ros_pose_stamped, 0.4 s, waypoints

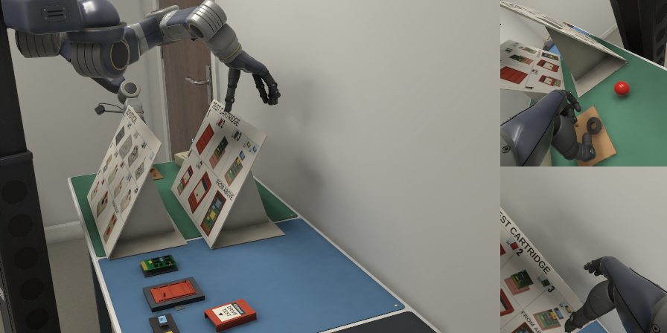R 392 -330 322, 0 0 -100, 100 0 0, 96, tips 15 -12 123, 21 106 124, 4 106 125, -13 107 122, -28 104 102. L 327 190 46, 0 0 -100, 26 97 0, 28, tips 16 -17 107, 16 -77 108, 6 -44 74, -10 -40 66, -22 -39 60. Base. Camera -440 -1483 666, 55 76 -34, 80 -59 -4
right_pose: {position: {x: 0.3922, y: -0.3304, z: 0.3222}, orientation: {x: -0.707, y: -0.707, z: 0.001, w: 0.000}}
right_gripper: {position: 0.0960}
right_thumb: {thumb_x: 0.0150, thumb_y: -0.0121, thumb_z: 0.1231}
right_index: {index_x: 0.0211, index_y: 0.1057, index_z: 0.1242}
right_middle: {middle_x: 0.0040, middle_y: 0.1063, middle_z: 0.1253}
right_ring: {ring_x: -0.0125, ring_y: 0.1067, ring_z: 0.1216}
right_little: {little_x: -0.0281, little_y: 0.1044, little_z: 0.1022}
left_pose: {position: {x: 0.3267, y: 0.1905, z: 0.0462}, orientation: {x: -0.129, y: -0.992, z: 0.001, w: 0.002}}
left_gripper: {position: 0.0281}
left_thumb: {thumb_x: 0.0155, thumb_y: -0.0172, thumb_z: 0.1068}
left_index: {index_x: 0.0161, index_y: -0.0768, index_z: 0.1079}
left_middle: {middle_x: 0.0060, middle_y: -0.0438, middle_z: 0.0741}
left_ring: {ring_x: -0.0100, ring_y: -0.0402, ring_z: 0.0659}
left_little: {little_x: -0.0216, little_y: -0.0393, little_z: 0.0596}
base: {forward: 0.0000, left: 0.0000, turn_left: 0.000}

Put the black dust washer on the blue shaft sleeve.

right_pose: {position: {x: 0.3921, y: -0.3306, z: 0.3221}, orientation: {x: -0.707, y: -0.707, z: 0.001, w: 0.000}}
right_thumb: {thumb_x: 0.0149, thumb_y: -0.0120, thumb_z: 0.1231}
left_pose: {position: {x: 0.3263, y: 0.1906, z: 0.0070}, orientation: {x: -0.129, y: -0.992, z: 0.002, w: 0.002}}
left_gripper: {position: 0.0283}
left_thumb: {thumb_x: 0.0157, thumb_y: -0.0171, thumb_z: 0.1067}
left_index: {index_x: 0.0161, index_y: -0.0770, index_z: 0.1080}
left_middle: {middle_x: 0.0060, middle_y: -0.0438, middle_z: 0.0742}
left_ring: {ring_x: -0.0100, ring_y: -0.0402, ring_z: 0.0660}
left_little: {little_x: -0.0214, little_y: -0.0393, little_z: 0.0597}
